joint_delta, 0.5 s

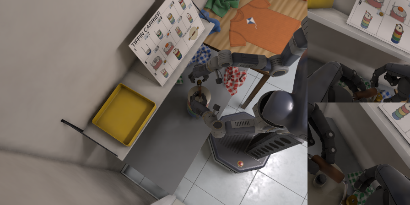R joints -39 14 4 94 -3 -71 2, 440 54 270, 0 0 -100, 85 53 0, 39, tips 15 20 124, 23 74 125, 6 74 125, -10 40 66, -21 39 59. L joints 46 -28 -10 110 65 -64 -16, 384 139 302, 30 -83 -47, -94 -34 0, 10, tips 16 -35 124, 25 -60 125, 5 -60 125, -10 -43 56, -22 -42 51. Torso joints 842. Base. Camera 207 579 1484, 29 -21 -93, -82 -55 -13

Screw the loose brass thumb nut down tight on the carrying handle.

R519495503495555510419495t500503500i500497500m500498500r500500499l500500500 L500500501501500499501490t502483494i498507498m499512494r500500500l501501501
